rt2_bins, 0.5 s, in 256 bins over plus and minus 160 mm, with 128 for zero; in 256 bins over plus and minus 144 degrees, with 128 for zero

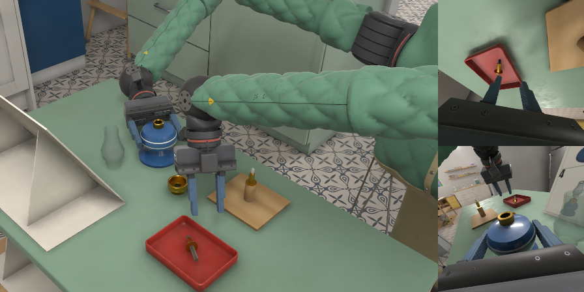R 674 -363 56, 23 96 -18, 97 -24 0, 88. L 725 -93 79, 18 42 -89, -92 40 0, 40. Camera 1162 485 761, -50 -63 -59, -81 58 6

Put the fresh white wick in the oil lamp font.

0 128 128 128 128 128 128 83 52 111 161 113 135 123 152
